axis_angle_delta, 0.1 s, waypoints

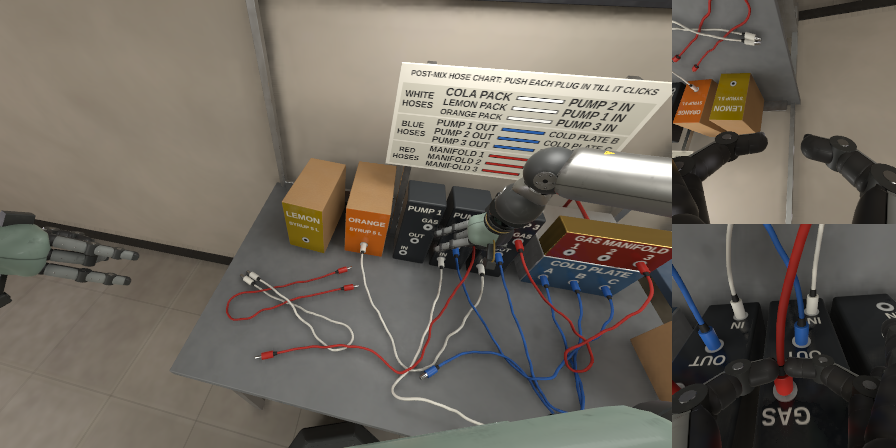R 513 -416 170, 29 -12 -95, 34 94 -2, 3, tips 0 -13 129, 23 86 141, 0 8 131, -23 86 142. L 490 387 332, 54 -39 -74, 58 82 0, 26, tips 0 23 129, 23 -102 129, 0 -21 130, -23 -103 129. Base. Camera 128 -8 737, 66 -9 -74, -13 -99 0

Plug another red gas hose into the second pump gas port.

right position: 1.9 -0.5 0.4; rotation: 0.02 -0.97 -0.26 0.8; gripper: 0.0; thumb: 0.0 2.0 -1.5; index: 0.0 -0.6 0.3; middle: 0.0 -3.0 -2.6; ring: 0.0 0.3 -0.2
left position: 0.2 -0.1 -0.1; rotation: -0.62 0.69 0.37 0.2; gripper: 2.6; thumb: 0.0 0.0 0.0; index: 0.0 0.0 0.0; middle: 0.0 -0.1 0.0; ring: 0.0 0.1 0.0
base: 0.0 0.0 0.1
